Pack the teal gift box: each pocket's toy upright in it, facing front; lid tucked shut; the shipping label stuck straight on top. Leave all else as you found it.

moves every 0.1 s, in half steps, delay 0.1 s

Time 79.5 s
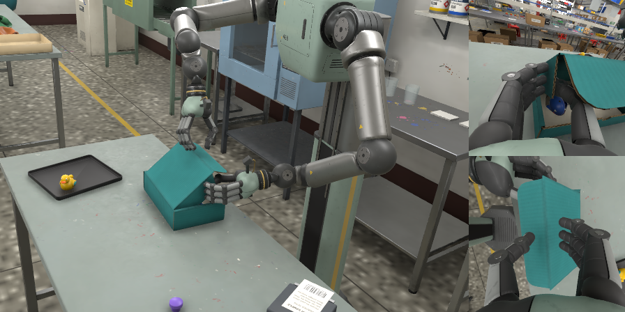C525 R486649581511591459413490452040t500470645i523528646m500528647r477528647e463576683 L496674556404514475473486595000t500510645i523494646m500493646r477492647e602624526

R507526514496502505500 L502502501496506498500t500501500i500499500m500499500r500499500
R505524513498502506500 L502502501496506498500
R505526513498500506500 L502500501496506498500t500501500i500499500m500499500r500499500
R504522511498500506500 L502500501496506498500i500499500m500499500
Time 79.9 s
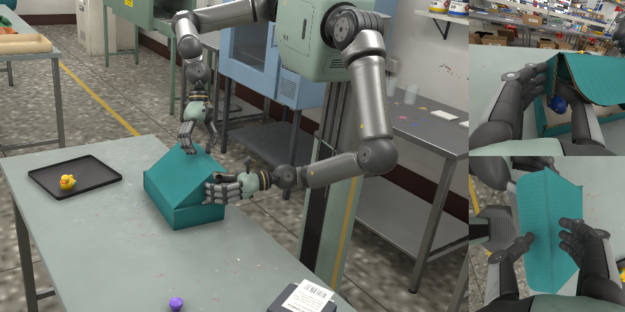C525 R487654583508590458413486453040t500470645i523528646m500528647r477528647e464580686 L496674556403514478477489597002t500511645i523493647m500492647r477490647e603623524

R503514508498502504500 L503500503496506498500t500504500i500496500m500496500r500497500
L507498505496506500500t500507499i500491499m500491499r500492499
L521496511495504502500t500508500i500490500m500491500r500490499
Rr500499500 L540494519492502503500r500494499
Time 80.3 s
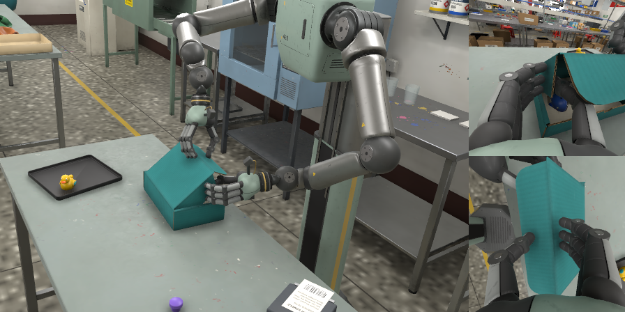C525 R487657584505590456413483454040t500470645i523528646m500528647r477529647e464582687 L497674556403514482481492598008t500514645i523489646m500488646r477487647e603621523

L552492520492504503500t500503500m500497500
L558490512492510499500m500499500e540478489
L560486487494522482500
L560482461497534466500
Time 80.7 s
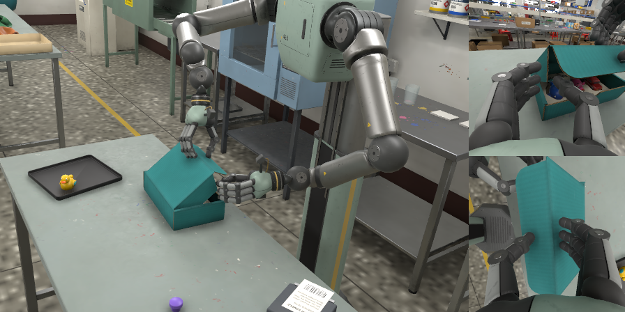C525 R487657585505590456413483454040t500470645i523528646m500528647r477529647e464582687 L507673559402512486485497599020t500519645i523482647m500482646r477481646e609619522

Rr500498500 L528484445496536463500
L480490439491530470500
L439490435488526477500
L412492436486524481500
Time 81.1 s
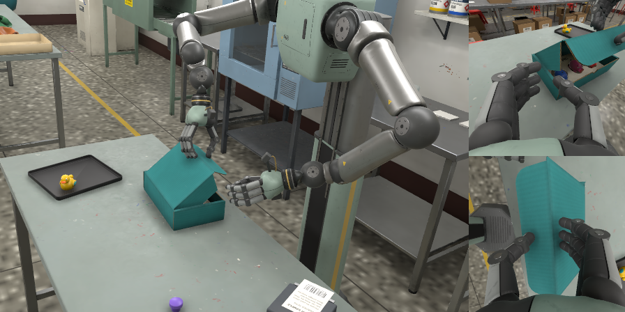C525 R487657584505590457413483454040t500470645i523528646m500528647r477529647e464582688 L512671549407535508509502600020t500519645i523482647m500482646r477481646e613593503

Rr500498499 L398494443484526482500
L394494448483528480500
Rr500498499 L393496465483530478500
Rt500501501 L388498482484534476500e409512494
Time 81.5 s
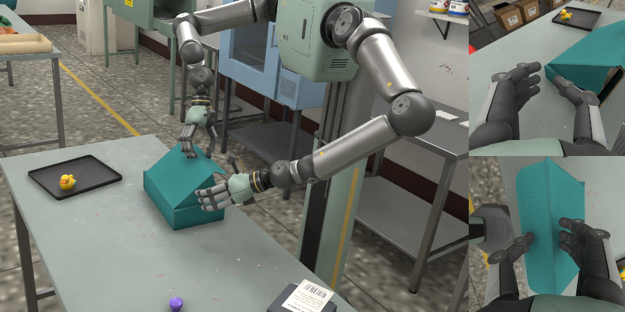C525 R487657584505590456413483454040t500470645i523528646m500528647r477528646e464582688 L491670537415549520529511595020t500519645i523482647m500482646r477481646e605585498

L388506507485534474500e384522502
Rr500497500 L390512527485534474500
Rt500501500 L397518547487534475500
L407524560490530478500
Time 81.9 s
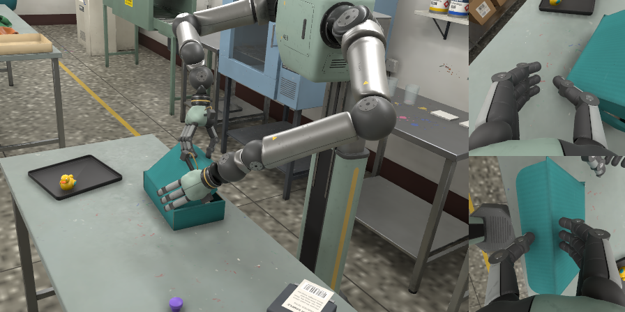C525 R487657584505590456413483454040t500470645i523528646m500528647r477528646e464582688 L466672537432565534555514583020t500519645i523482647m500482646r477481646e582590499

L415528572491528481500
L420532579493526482500e355506570
L423534582494522484500e360500583
L428534582494520484500
